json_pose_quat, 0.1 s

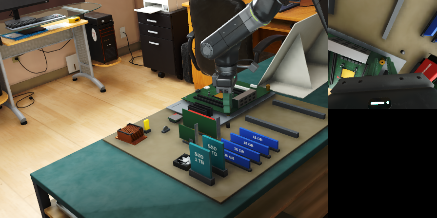R 603 -13 47, 0 0 -100, -48 88 0, 24. Base. Camera -230 970 670, 69 -58 -43, -68 -73 -10
{"arm": {"position": [0.603, -0.013, 0.047], "rotation": [0.001, -0.248, 0.969, 0.001], "gripper": 0.024}, "base": [0.000, 0.000, 0.000]}

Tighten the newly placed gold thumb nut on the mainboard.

{"arm": {"rotation": [0.000, -0.248, 0.969, 0.002], "gripper": 0.029}}
